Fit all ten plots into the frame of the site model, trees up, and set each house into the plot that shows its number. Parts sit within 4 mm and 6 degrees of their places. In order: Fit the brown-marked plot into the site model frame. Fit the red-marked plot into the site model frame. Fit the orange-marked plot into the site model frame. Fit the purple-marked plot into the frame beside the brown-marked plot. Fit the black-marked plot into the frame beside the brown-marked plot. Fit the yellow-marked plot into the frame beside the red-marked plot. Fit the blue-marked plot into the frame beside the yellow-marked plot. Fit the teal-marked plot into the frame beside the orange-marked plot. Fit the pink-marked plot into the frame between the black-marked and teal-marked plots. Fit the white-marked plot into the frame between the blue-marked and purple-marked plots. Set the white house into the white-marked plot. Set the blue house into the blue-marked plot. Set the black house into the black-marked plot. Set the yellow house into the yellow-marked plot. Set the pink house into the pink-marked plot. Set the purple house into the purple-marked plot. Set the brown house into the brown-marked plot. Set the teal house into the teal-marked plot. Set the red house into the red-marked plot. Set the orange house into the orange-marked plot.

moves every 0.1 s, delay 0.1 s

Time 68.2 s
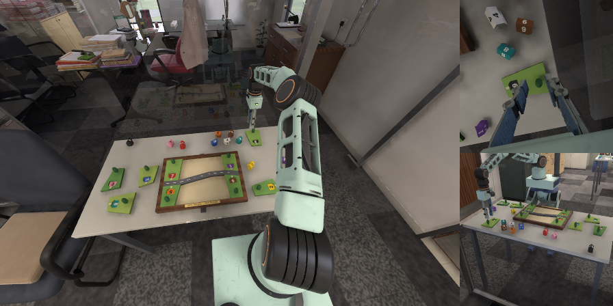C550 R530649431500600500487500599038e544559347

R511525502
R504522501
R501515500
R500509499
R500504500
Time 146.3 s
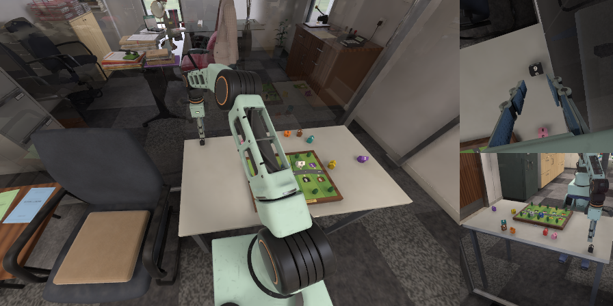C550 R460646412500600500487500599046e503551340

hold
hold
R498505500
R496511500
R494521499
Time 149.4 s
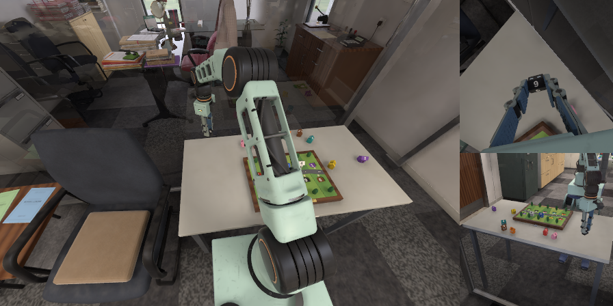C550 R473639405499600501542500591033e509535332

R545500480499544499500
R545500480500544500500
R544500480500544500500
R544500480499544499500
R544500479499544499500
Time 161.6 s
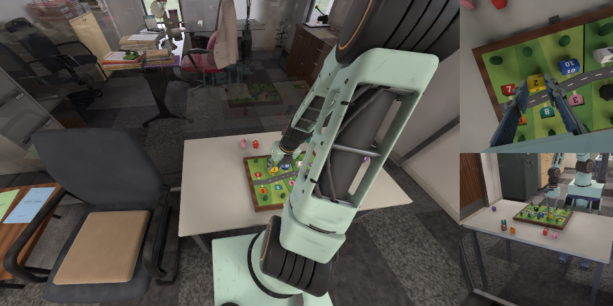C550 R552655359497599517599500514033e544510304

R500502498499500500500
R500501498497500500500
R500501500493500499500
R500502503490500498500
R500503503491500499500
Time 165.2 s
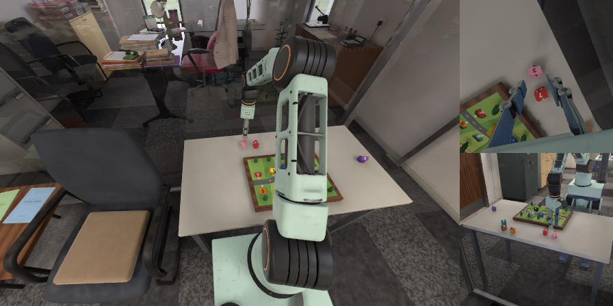C550 R520646409499600500513500599046e535534334

hold
R499506500
R497512500
R494521500
R494527500500500499500
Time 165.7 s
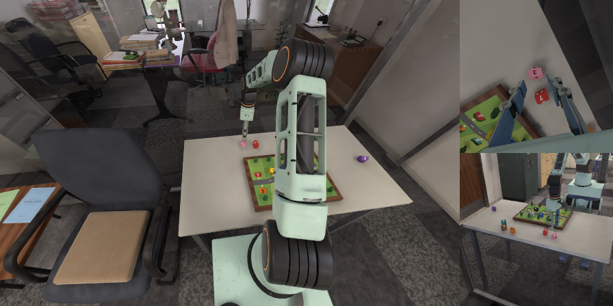C550 R519649409499600500513500599046e535535335

R496527500
R499522500
R500515500
R500509500
R500504500
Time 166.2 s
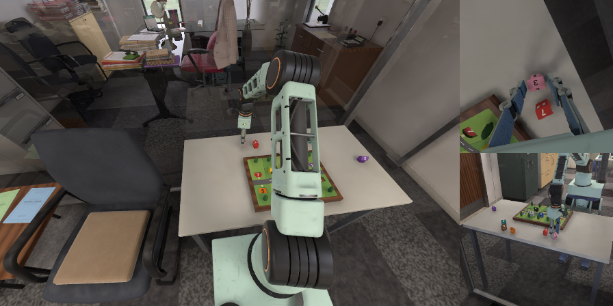C550 R517661409500600500513500599046e533541339

hold
R500500500
hold
R500500500500500500478
R500500500
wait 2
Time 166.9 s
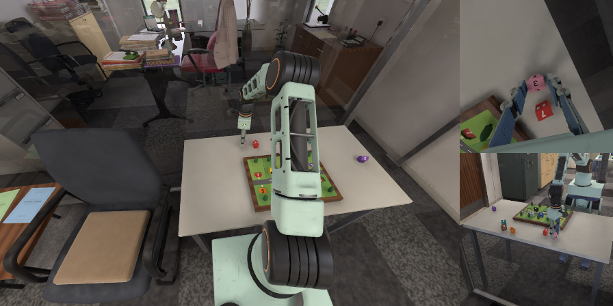C550 R518662409500600500513500599038e533541339

hold
hold
R500499500
R500494501
R500487501
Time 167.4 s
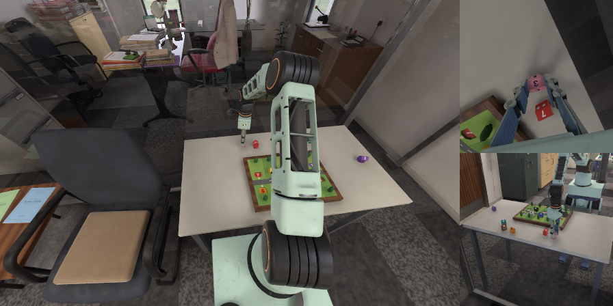C550 R518662409500600500513500599033e533541339

R500475500
R501464498500501500500
R507460492500505500500
R514463485500509500500
R524474472500516500500
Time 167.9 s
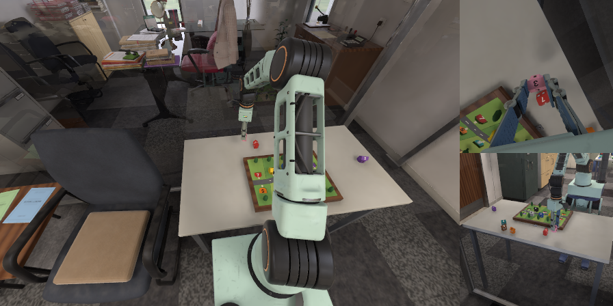C550 R519647408500600501517499599033e534533333

R533486462499522501500
R539494456499526501500
R540498455499527500500
R539500455498527499500
R539500455497526499500
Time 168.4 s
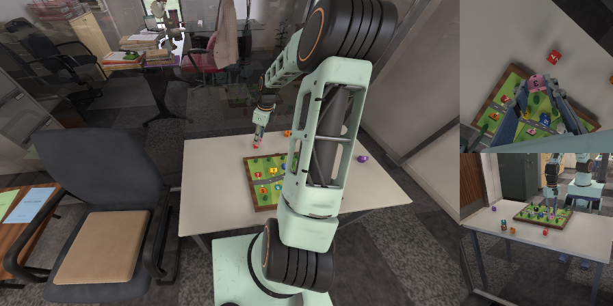C550 R534639390499600502551499586033e539517316

R540500455495527499500
R539500454494527498500
R539501454494527498500
R539501455495526497500
R537505458495524497500
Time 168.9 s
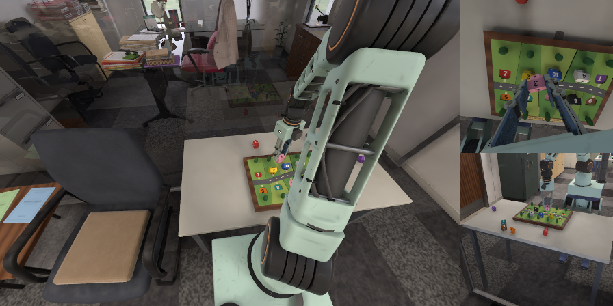C550 R556639365500600495587502550033e542510305

R532511464495521497500
R521521477496513497500
R511526487496507498500
R504522495
R501514499
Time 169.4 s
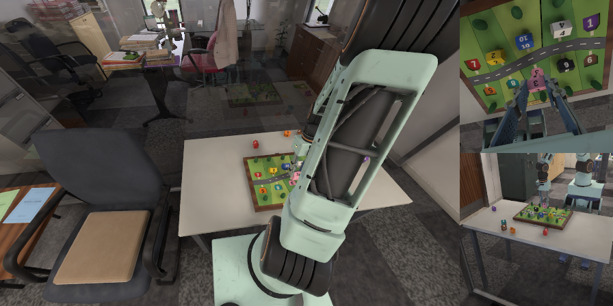C550 R573648346501599486599501514033e546511306

R500506500
hold
hold
R499506500498500500500
R499512500
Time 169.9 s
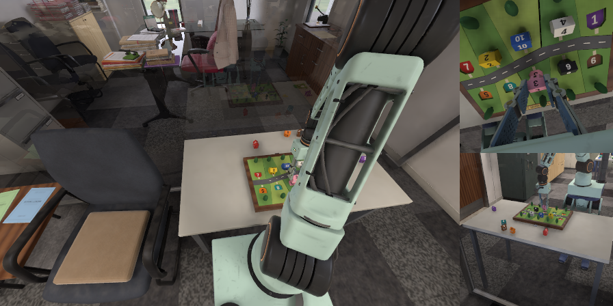C550 R574652346502599486599500514033e547513309

R500511501
R501507500
R500504500
R500503501
R500501502
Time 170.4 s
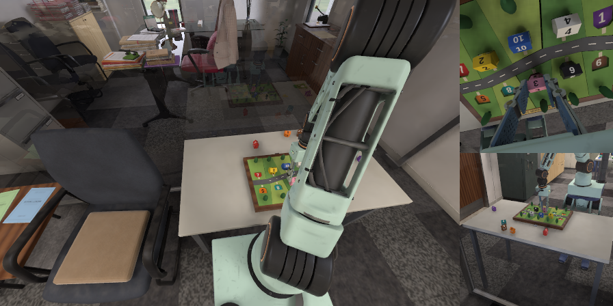C550 R573656346502599484599501514033e548516313

R500501503502500500500
R500501500507500501500
R500501497511500501500
R500502496509500501500
R500503497506500501500
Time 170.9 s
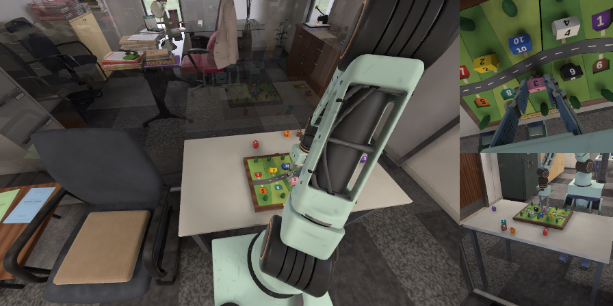C550 R573657346501600491599500514033e550514309

hold
R500501499
hold
hold
R500501500500500500513
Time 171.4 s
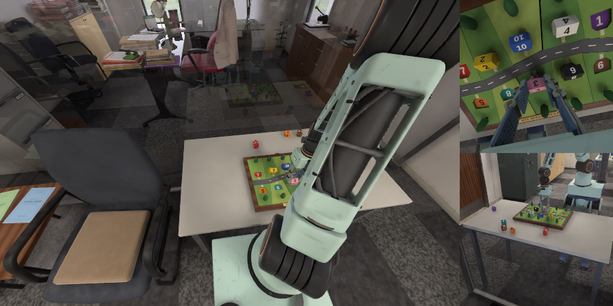C550 R574658345500600499599500514033e551513306

hold
hold
hold
hold
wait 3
R500495500
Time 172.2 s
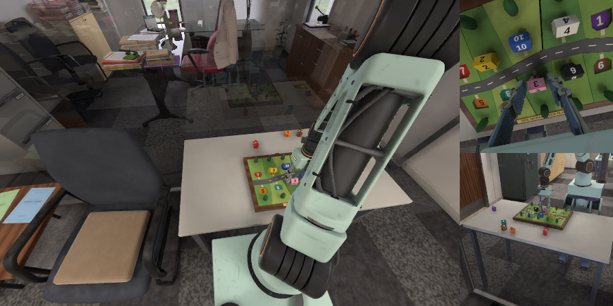C550 R574658345500600499599500514046e551513307

R500488500
R500480500501499500500
R500476500501498501500
R499480499501498501500
R500487500
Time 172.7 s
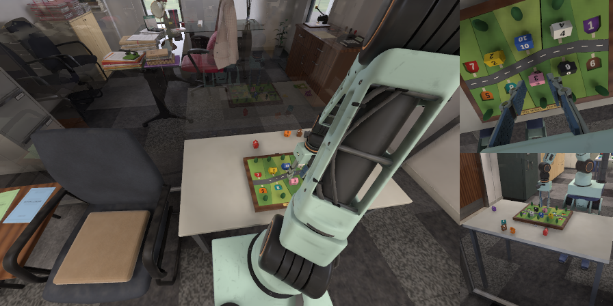C550 R574649345500600501599500516046e549509300

R500494501
hold
hold
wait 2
B500499500
B500496500
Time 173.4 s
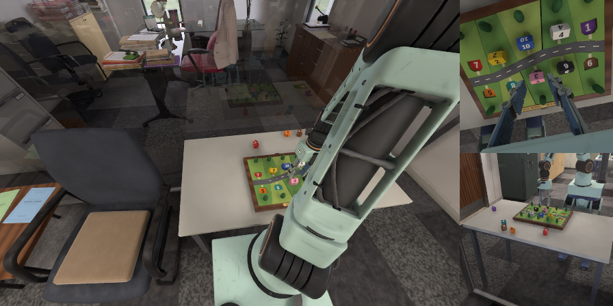C550 R574647345499600501599500516046e548508298

B500492500
R500500500 B500489500
B500486500
B500483500
B500480500
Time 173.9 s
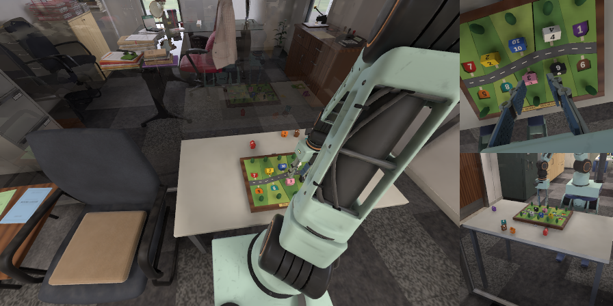C550 R574646345499600501599500516046e547507297

B499478500
B499476499
B500473499
B500471500
B500469500
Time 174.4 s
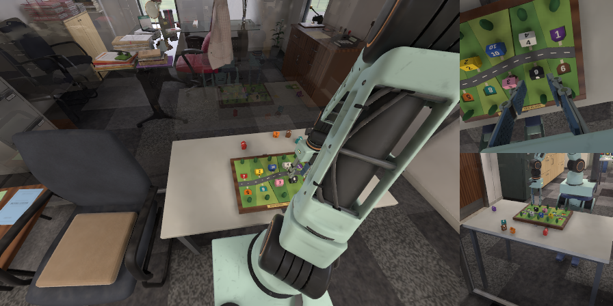C550 R573647345499600501599500516046e546507297

B499467500
B499465500
B500464500
B500463499
B499462499
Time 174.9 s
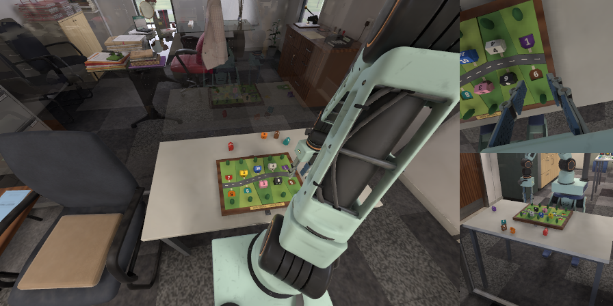C550 R573647346499600501599500516046e548507298

B499462500
B500462500
B500461500
B499461499
B499462499
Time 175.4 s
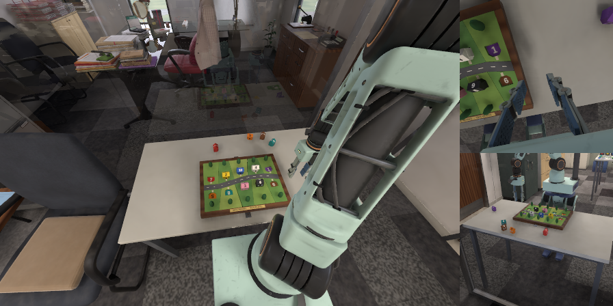C550 R573647345499600501599501516046e546507297

B500463500
B500464500
B500465500
B499466500
B499468500
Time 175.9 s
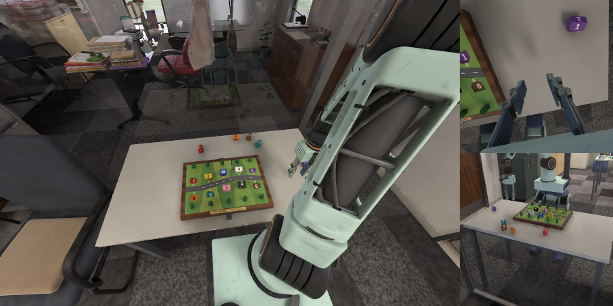C550 R573647345499600501599501516046e546507297

B499469499
B500472499
B500474500
B500476500
B500479500
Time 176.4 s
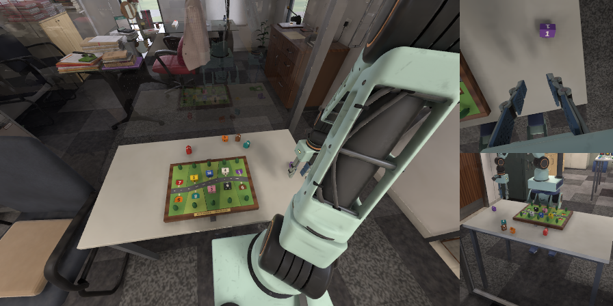C550 R573647345499600501599501516046e546507297

B500481500
B500484500
B500487500
B500491500
B499494500
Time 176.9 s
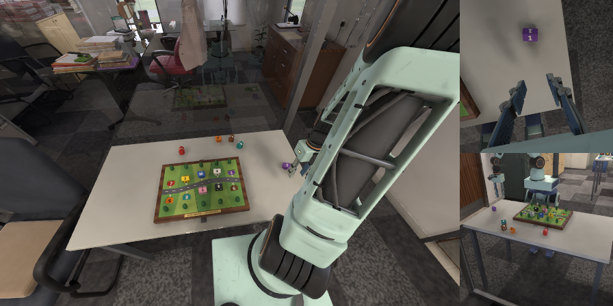C550 R573647345499600501599501516046e547507298

B499497500
hold
hold
R500500506500501500500
R499500514500502500500
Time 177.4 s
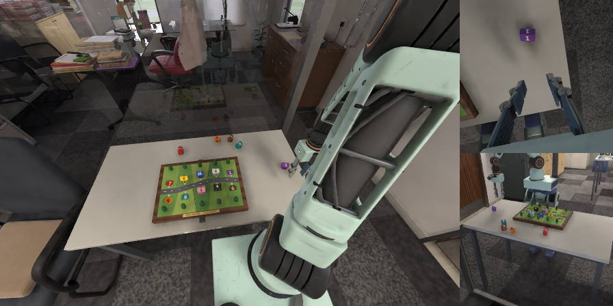C550 R573647346499600501599501516046e548507298

R498500526500503500500
R497500536500505500500
R496500539500505500500
R496500536500505499500
R497500525501504499500
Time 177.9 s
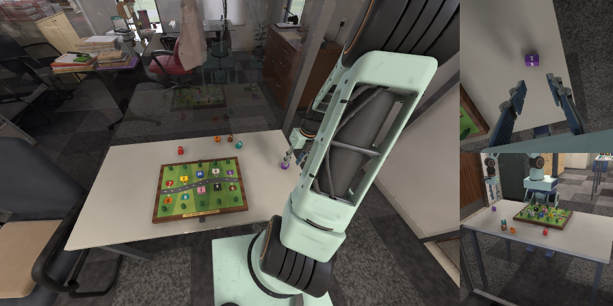C550 R572646362499600500600500508046e548512306

R498500515501502500500
R500500507
hold
hold
hold
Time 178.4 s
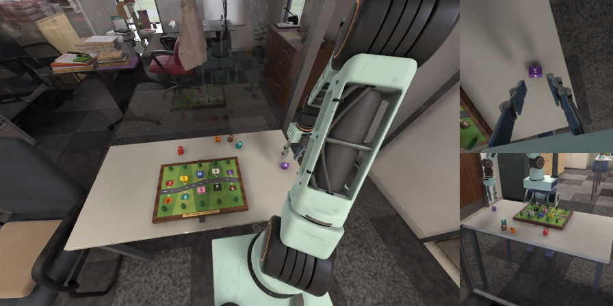C550 R571646368500600501600500506046e547514311

hold
R500505502500501500500
R499511504
R499520506500501500500
R499526506
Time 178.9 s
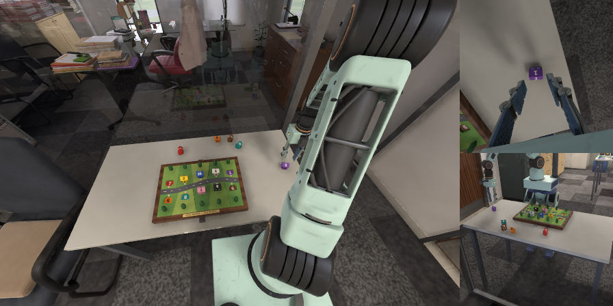C550 R571650370500600501600500505046e548516312

R499526504501501500500
R500521502
R500514500
R500509500
hold
